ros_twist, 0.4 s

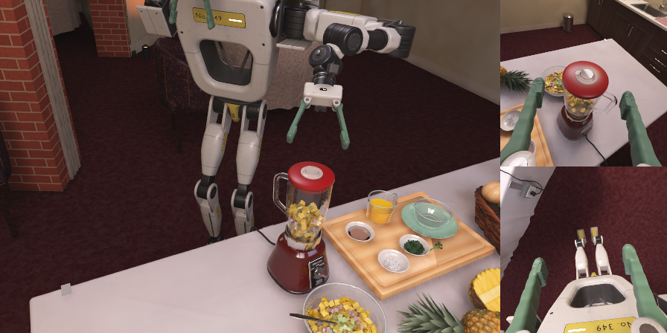R 355 8 539, 0 0 -100, 0 -100 0, 124. L 685 516 392, 85 16 -50, 18 -98 0, 124. Camera 1600 645 922, -78 -26 -56, -34 94 3

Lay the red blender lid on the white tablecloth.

right_twist: {linear: {x: 0.000, y: 0.000, z: 0.000}, angular: {x: 0.00, y: 0.00, z: 0.00}}
right_gripper: {position: 0.124}
left_twist: {linear: {x: 0.046, y: 0.000, z: -0.027}, angular: {x: 0.00, y: 0.00, z: 0.00}}
left_gripper: {position: 0.124}
